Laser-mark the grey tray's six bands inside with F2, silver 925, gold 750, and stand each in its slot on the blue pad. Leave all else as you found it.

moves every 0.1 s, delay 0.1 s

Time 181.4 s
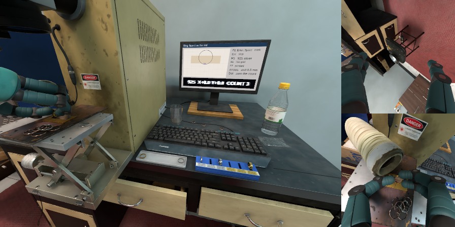C523 R441527317518562577596470501010t500484630i512509629m488514631e493455293 L437611180459557572474568431126t500575645i512426647m488426647e490515109 E466523

hold
hold
Rt500504498m500494498
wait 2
R501500500
hold
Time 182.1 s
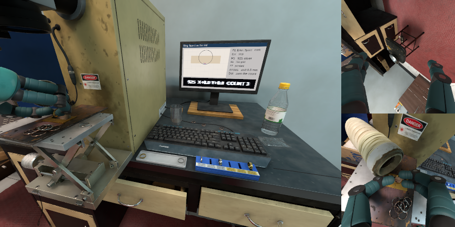C523 R441527317518562577596471501010t500484630i512509629m488514631e493454293 L437611180459557572474568431126t500575645i512426647m488426647e490515109 E466523

hold
hold
R499501503
R499502504
R500503504
R500503503
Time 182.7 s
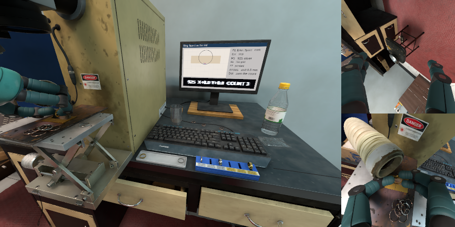C523 R435529316519562577596471500010t500484630i512509629m488514631e486457291 L430613178460557572473568432126t500575645i512426647m488426647e482517107 E466523

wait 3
Rt500502499m500497498
Rt500499500m500499500
Rt500498500i500502500m500502500
Rt500497500i500503500m500503500
Rt500497500i500506501m500504500
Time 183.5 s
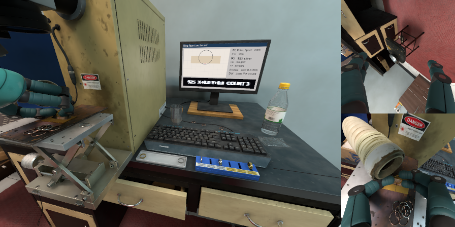C523 R441528319518562577596471501011t500484630i512509629m488514631e493455293 L437611180459557572474568431126t500575645i512426647m488426647e490515109 E466523

Ri500506501
Rt500500499i500505501
Ri500503501m500500499
hold
hold
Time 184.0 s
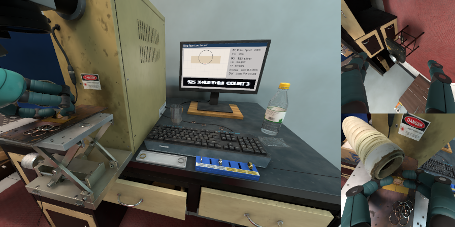C523 R441528319518562577596471501018t500482629i512517630m488517630e493455293 L437611180459557572474568431126t500575645i512426647m488426647e490515109 E466523

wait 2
R499498494t500492500i500509500m500508500
R498495486499499500500t500484502i500517503m500517503
R501491477497495500500t500482508i500524514m500524514
R508488472495492501500t500480515i500520515m500520515e508477504
R521488470493492503500t500487513i500512511
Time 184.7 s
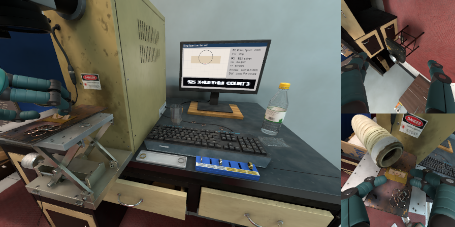C523 R435527309514564576595471506054t500466634i512536639m488536640e487455290 L430613178460557572473568432126t500575645i512426647m488426647e482517107 E466523

R533490471491493505500i500504504m500504504
R544496483491498507500
R551503497492505509500
R552507507492509510500
R551508515492510511500e547494533
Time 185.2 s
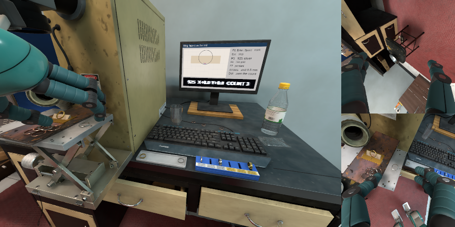C523 R456525300502575566598486513072t500455645i512544646m488544646e501443302 L430613178460557572473568432126t500575645i512426647m488426647e482517107 E466523

R547507525492511511500
R542507534493511511500
R536507541493511512500
R530506546493511512500
R526506548495511512500
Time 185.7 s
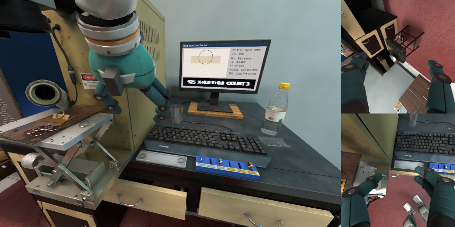C523 R479529317496584555599509493072t500456645i512544646m488544646e532442319 L430613178460557572473568432126t500575645i512426647m488426647e482517107 E466523

R525508549496510511500
R523510548498510511500
R523511547500510511500
R523513548502510511500
R522515547503510510500e527512499
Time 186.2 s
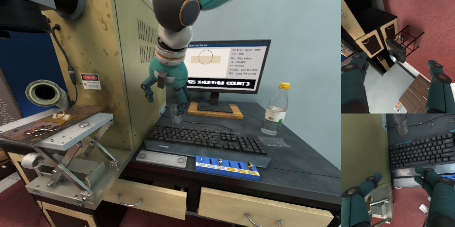C523 R492534343488584552592529473071t500456645i512544646m488544646e562448323 L430613178460557572473568432126t500575645i512426647m488426647e482517107 E466523

R522518545505510509500e520513499
R522519545507511509500e516516500
R521520545508511509500
R521523543507510509500
R517521536506509507500
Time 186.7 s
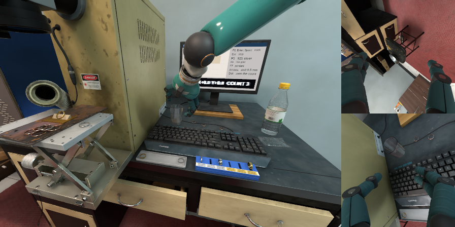C523 R509542369486577562580546461071t500456645i512544646m488544646e579454326 L437611180460557572474568431126t500575645i512426647m488426647e490515109 E466523

R513521526505507505500
R506521513503503503500
R502520504
R499512500
hold
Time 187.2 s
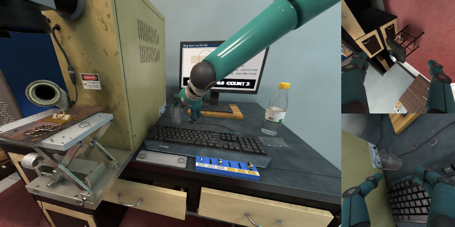C523 R509555378486571569571555457071t500456645i512544646m488544646e573466324 L430613178460557572473568432126t500575645i512426647m488426647e482517107 E466523

hold
hold
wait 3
R500506500
R499512500
R499514500
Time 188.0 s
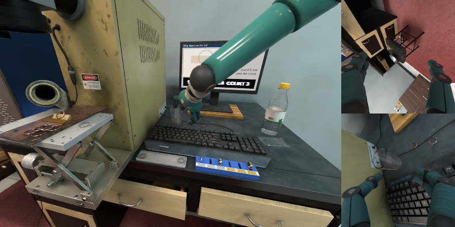C523 R515556381486571569572555457071t500456645i512544646m488544646e579465327 L437611180459557572474568431126t500575645i512426647m488426647e490515110 E466523

R500511500
R501509500
R500506500
hold
hold
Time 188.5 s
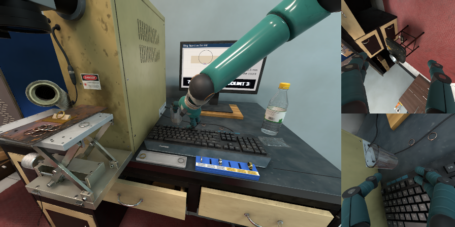C523 R508563378486571569571555457071t500456645i512544646m488544646e571471325 L430613178460557572473568432126t500575645i512426647m488426647e482517107 E466523

R500496500
R499492500500501500500
R494492502500502500500
R487494504500504500500
R478494507500508500500
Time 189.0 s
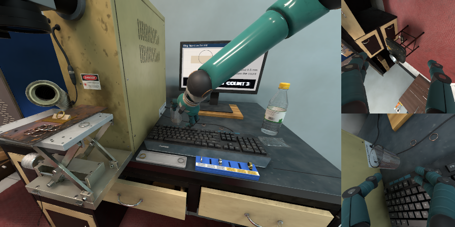C523 R507560379488571569570555455071t500456645i512544646m488544646e570469325 L430613178460557572473568432126t500575645i512426647m488426647e482517107 E466523

R472493509500511500500
R472495509501513500500
R474496509501514500500
R480499507500513500500
R485499505500510500500
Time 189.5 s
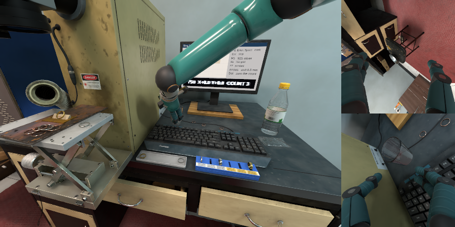C523 R493557384504571571559556441071t500456645i512544646m488544646e552473327 L430613178460557572473568431126t500575645i512426647m488426647e482517107 E466523

R492500503500505500500
hold
hold
R500500500500500500500
R500501500
R500504500
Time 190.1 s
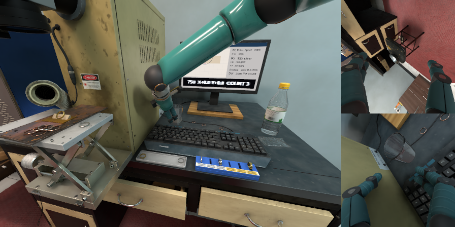C523 R490557385509571570554556437071t500456645i512544646m488544646e546475326 L430613178460557572473568432126t500575645i512426647m488426647e482517107 E466523

R500507499e496501500
R500509499
R500510500
R500508501
R500506501
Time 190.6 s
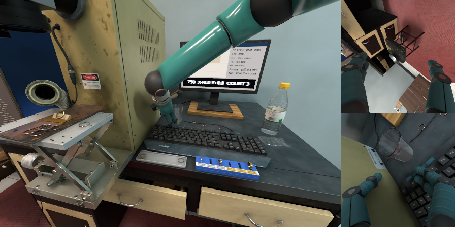C523 R490562384509571570554556437071t500456645i512544646m488544646e544476326 L430613178460557572473568432126t500575645i512426647m488426647e482517107 E466523

R500503500
hold
R500496500
R500491500
R500487500m500501500
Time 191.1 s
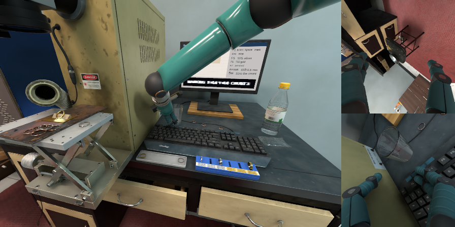C523 R490561385509571570554556437071t500456645i512544646m488543646e544477326 L430613178460557572473568432126t500575645i512426647m488426647e482517107 E466523

R500487500
R500492500
hold
hold
R500490500t500503496i500496495m500496495
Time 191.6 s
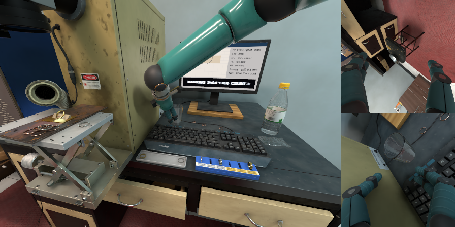C523 R490557385508571570555556437071t500455645i512544646m488544646e545474327 L430613178460557572473568432126t500575645i512426647m488426647e482517107 E466523

R501480496500499500500t500508491i500488484m500488484
R506477481497495497500t500511485i500488485m500488485
R512481464495491494500t500510488i500490490m500490490
R514485454494489493500t500507493i500490497m500490497
R513487449494487492500i500489499m500489499
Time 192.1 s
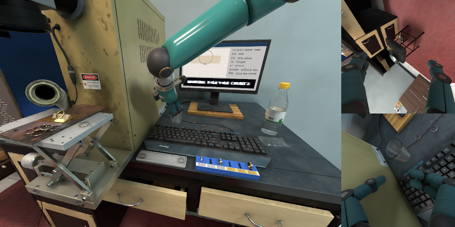C523 R494548374506574567563550440045t500468631i512529631m488530631e552466327 L430613178460557572473568432126t500575645i512426647m488426647e482517107 E466523

R506486448494486491500t500503499i500489499m500489499e510479497
R498484449495486490500t500505500i500495500m500495500
R490481451497485490500t500509500i500496500m500496500
R483479452499484491500t500505500
R477478455500485492500t500504500
